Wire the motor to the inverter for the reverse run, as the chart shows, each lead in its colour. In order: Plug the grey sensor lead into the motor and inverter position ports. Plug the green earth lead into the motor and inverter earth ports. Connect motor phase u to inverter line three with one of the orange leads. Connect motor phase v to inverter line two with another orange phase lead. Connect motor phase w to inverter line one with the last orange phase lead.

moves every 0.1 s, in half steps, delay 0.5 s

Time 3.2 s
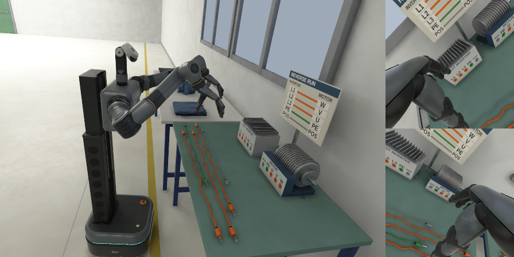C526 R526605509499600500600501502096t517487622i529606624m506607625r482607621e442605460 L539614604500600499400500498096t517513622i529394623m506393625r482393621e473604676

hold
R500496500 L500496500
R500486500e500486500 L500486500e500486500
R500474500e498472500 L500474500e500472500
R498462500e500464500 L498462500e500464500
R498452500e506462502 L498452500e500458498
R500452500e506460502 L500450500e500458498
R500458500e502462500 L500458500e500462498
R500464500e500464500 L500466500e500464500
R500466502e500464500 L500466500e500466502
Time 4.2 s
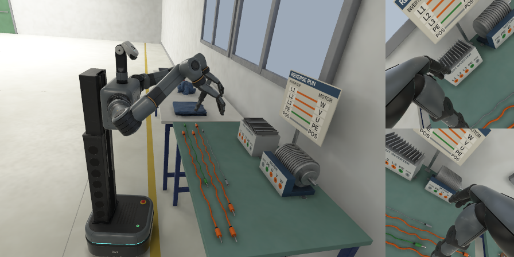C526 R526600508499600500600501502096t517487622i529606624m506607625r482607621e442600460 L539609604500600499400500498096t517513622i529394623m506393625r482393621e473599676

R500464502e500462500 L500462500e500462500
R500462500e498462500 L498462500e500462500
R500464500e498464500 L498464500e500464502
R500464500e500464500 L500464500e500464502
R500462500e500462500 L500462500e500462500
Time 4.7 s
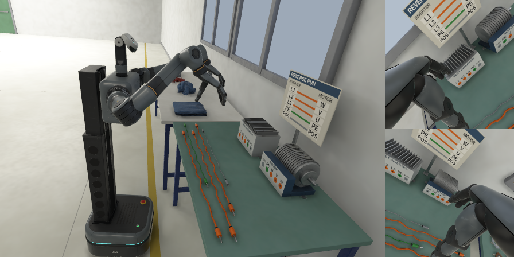C526 R526587509499600500600501502096t517487622i529606624m506607625r482607621e443590460 L539596603500600499400500498096t517513622i529394623m506393625r482393621e473588676

R498462500e498462500 L500464500e500464500
R498464500e498464500 L500466500e500466500
R500466500e500466500 L500464500e500466500
R500466500e500466500 L500464500e500464500
R500468500e500466500 L500466500e500466502
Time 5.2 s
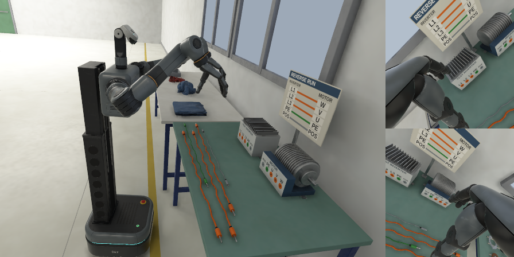C526 R526578509499600500600501502096t517487622i529606624m506607625r482607621e443580460 L539587603500600499400500498096t517513622i529394623m506393625r482393621e473578676

R500474500e494464498 L500474502e500468504
R500484502e494474498 L498486500e498478506
Le498492504
hold
hold
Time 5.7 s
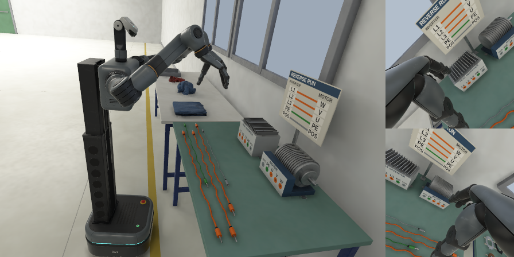C526 R526568508499600500600501502096t517487622i529606624m506607625r482607621e443570460 L539576603500600499400500498096t517513622i529394623m506393625r482393621e473568676

hold
hold
B500500498
B500500493
B500500486
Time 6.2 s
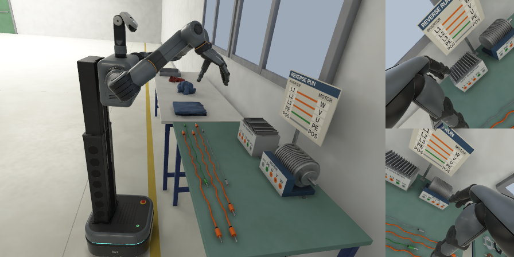C526 R526567509499600500600501502096t517487622i529606623m506607625r482607621e442567460 L539576603500600499400500498096t517513622i529394623m506393625r482393621e473565677

B500500478
R498500494 B500500471
L500500496 B500500464
B500500458
B500500453
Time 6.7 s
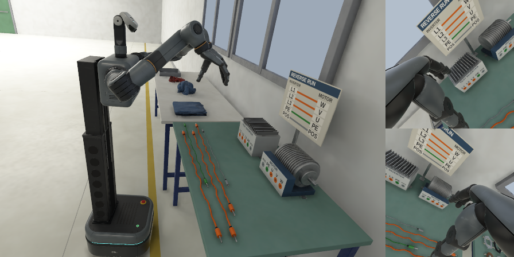C526 R525567507499600500600501500096t517487622i529606623m506607625r482607621e440567459 L539576601500600499400500500096t517513622i529394623m506393625r482393621e475565675

B500500448
L500498498 B500500443
R498500498 B500500437
B500500432
B500500428
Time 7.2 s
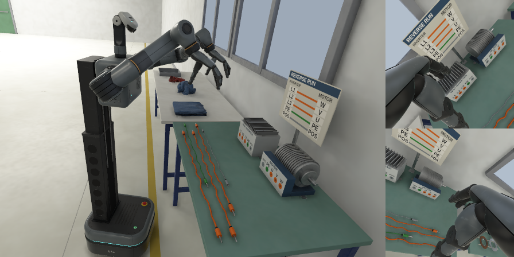C526 R513567488499600500599501486096t517487622i529606623m506607625r482607621e422567453 L541576580500600499401500514096t517513622i529394623m506393625r482393621e487565663

B500500425
B500500422
L498500501 B500500419
B500500417
B500500415
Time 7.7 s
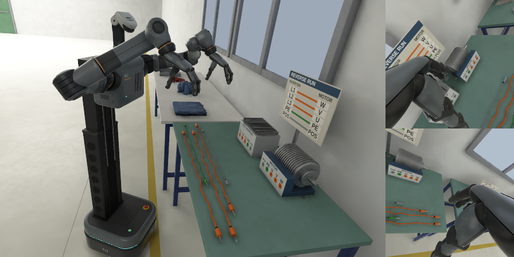C526 R487567462499600500593501463096t517487622i529606623m506607625r482607621e390567450 L536576544499600499407500537096t517513622i529394623m506393625r482393621e504565637

B500500415
B500500414
L498498501 B500500415
B500500416
B500500418
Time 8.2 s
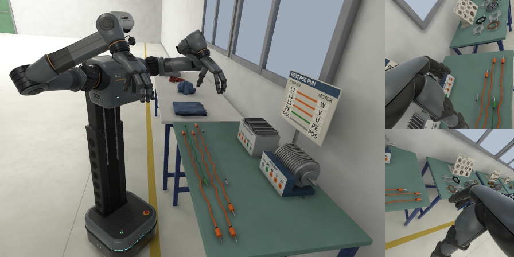C526 R442567437499600500575501434096t517487622i529606623m506607625r482607621e351567457 L516576499499600500425500566096t517513622i529394623m506393625r482393621e516565601

B500500420
B500500422
B500500426
B500500430
B500500434
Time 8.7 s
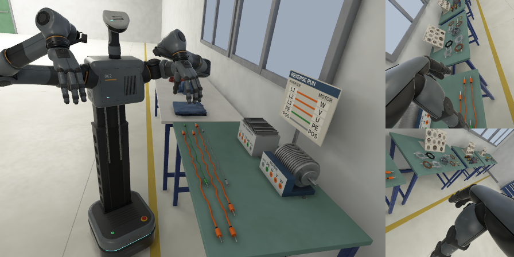C526 R395567429499600501551501414096t517487622i529606623m506607625r482607621e314567476 L484576465499600500449500586096t517513622i529394623m506393625r482393621e516565562

B500500439
B500500445
L504500501 B500500450
B500500456
B500500462
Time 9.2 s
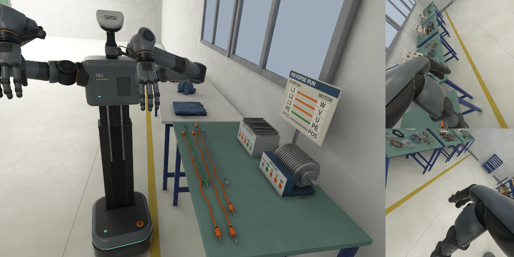C526 R355567434500600501527501404096t517487622i529606623m506607625r482607621e289567501 L450576445499600500473500596096t517513622i529394623m506393625r482393621e506565529

R504500501 B500500469
B500500475
B500500482
R504498499 L504500502 B500500489
hold
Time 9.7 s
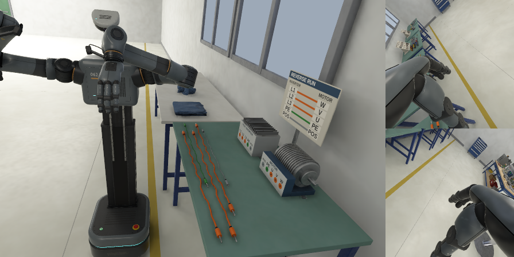C526 R330567442500600501510501400096t517487622i529606623m506607625r482607621e276567522 L426576437499600500490500600096t517513622i529394623m506393625r482393621e495565509

L504500500 B501500503
B504500510
R500500500 B507500517
B509500524
R503502494 L504502497 B512500530
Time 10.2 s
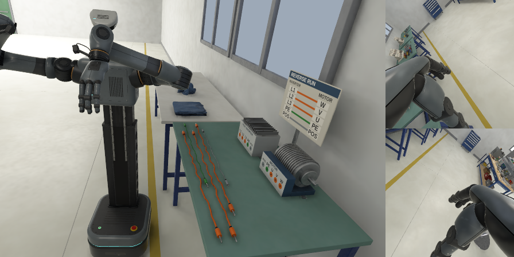C526 R324567445500600501505501400096t517487622i529606623m506607625r482607621e273567528 L419576436499600500495500600096t517513622i529394623m506393625r482393621e491565503

B515500537
R504500499 B517501543
B519501548
B521501552
B524501556
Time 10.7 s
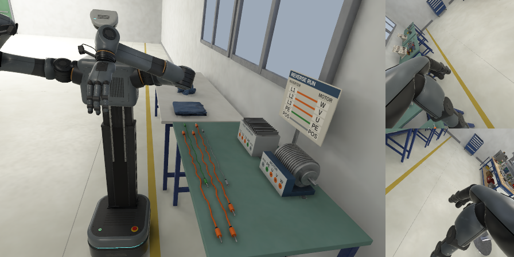C526 R336567436500600501513501401096t517487622i529606623m506607625r482607621e277567516 L432575434499600500487500599096t517513622i529394623m506393625r482393621e496566506

R503500499 L502500501 B526501562
B527502567
B529502572
B531502575
B532502576
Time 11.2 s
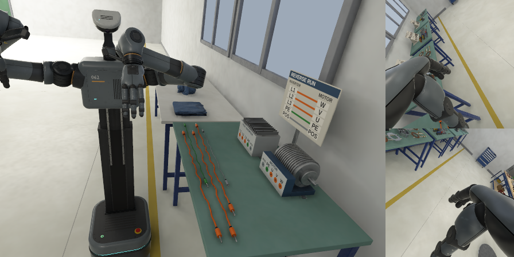C526 R363567418500600501530501405096t517487622i529606623m506607625r482607621e293567485 L458575433499600500470500595096t517513622i529394623m506393625r482393621e510566516

L502500501 B532503580
B533503582
R502498504 B534503583
B535503583
L503500503 B535503584
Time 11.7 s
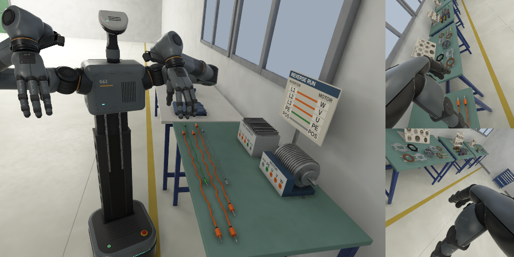C526 R417567399499600501557501418096t517487622i529606623m506607625r482607621e325567446 L503576441499600500443500582096t517513622i529394623m506393625r482393621e526566534

B535503584
B534503583
B534503582
B533503580
B533503578
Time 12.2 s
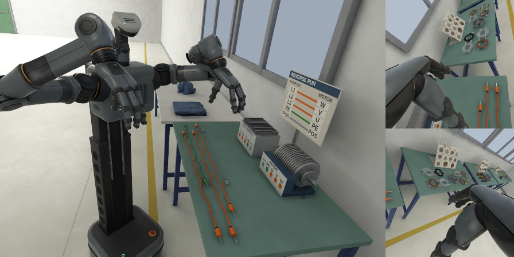C526 R471567397499600501578501437096t517487622i529606623m506607625r482607621e375567413 L541576461499600500422500563096t517513622i529394623m506393625r482393621e538566560

B532503576
B530503572
B528503568
B527502563
B525502558
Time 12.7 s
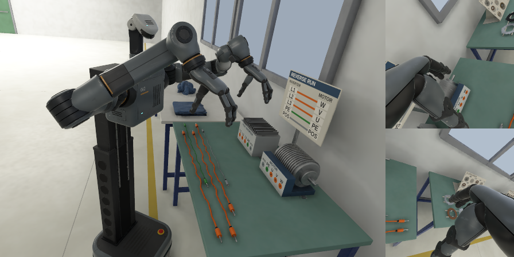C526 R528567412499600500593501465096t517487622i529606623m506607625r482607621e432567398 L575576495499600499406500535096t517513622i529394623m506393625r482393621e541566588

L496498498 B523502555
B521502552
R498500498 B519502545
B516502539
B514502534
